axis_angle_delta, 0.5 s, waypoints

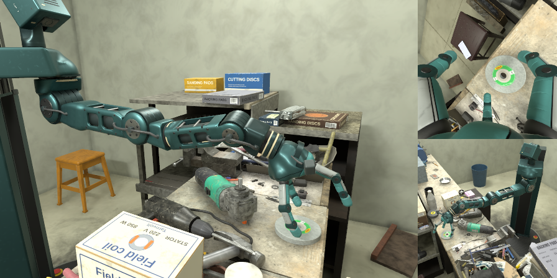R 615 -557 61, 37 -28 -89, -69 55 -47, 124, tips 0 -70 153, 61 35 153, -61 35 152. Camera 234 -980 368, 32 91 -26, 94 -34 -2

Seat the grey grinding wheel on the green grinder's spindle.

position: 0.0 0.3 -3.0; rotation: -0.84 -0.05 -0.54 0.5; gripper: 12.5; thumb: 0.0 0.0 0.0; index: 0.0 0.0 0.0; middle: 0.0 0.0 0.1
